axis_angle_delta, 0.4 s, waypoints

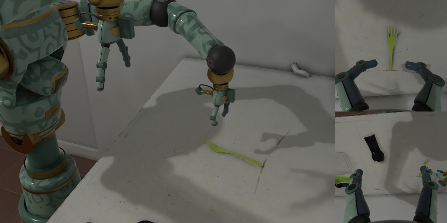R 343 -101 323, 0 0 -100, 0 100 0, 83, tips 0 -50 96, 0 49 97. L 497 141 98, 7 -2 -100, 21 98 0, 37, tips 0 24 84, 0 -23 84. Camera 601 -523 555, -30 79 -54, 94 35 -1

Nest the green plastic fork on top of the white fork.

done
